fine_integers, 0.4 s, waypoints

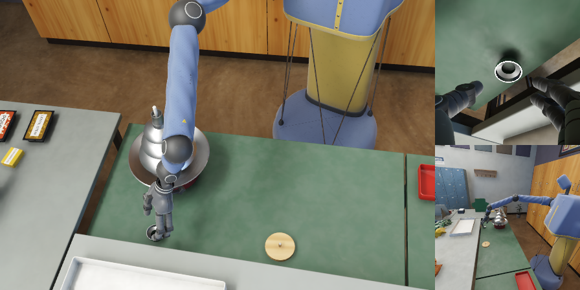R 1130 -190 91, 34 -21 -92, 53 85 1, 79, tips 0 -52 177, 15 50 178, -15 50 178. Base. Camera 1595 496 1560, -46 -36 -81, -50 86 -10
112962,-19035,9132,7502,26353,-1494,7913,0,-5152,17659,1517,4992,17807,-1517,5030,17797,0,0,0

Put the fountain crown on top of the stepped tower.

113398,-19200,6373,7606,26138,-1628,7929,0,-5132,17664,1517,4999,17803,-1517,4974,17812,0,-2,0
